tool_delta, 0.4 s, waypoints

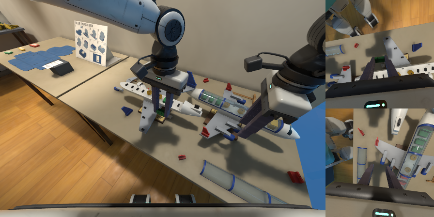R 259 299 183, 0 100 0, 49 0 87, 45. L -4 315 264, -4 100 -3, -86 -2 52, 36. Base. Head 0 49. Camera 476, 0 75 66, 100 0 0

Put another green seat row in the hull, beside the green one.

R500500500 L460502487510501427495 B500500500 E500500
